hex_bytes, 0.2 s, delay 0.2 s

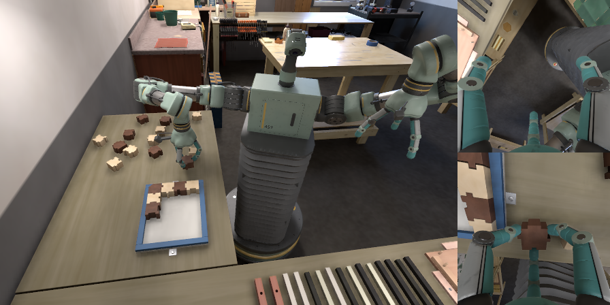R -153 629 701, 0 100 0, 24 0 97, 47, tips 0 -31 147, 28 17 147, -26 15 146. L 490 412 576, 0 100 0, -98 0 21, 142, tips 0 82 147, 71 -41 147, -71 -41 147. Base. Camera 703, 2 64 76, 100 -3 0

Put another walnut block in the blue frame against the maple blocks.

8976727FB80F7FA485C688008008008008008008008008008057FF802800800800000800800800800800800800800800800800800
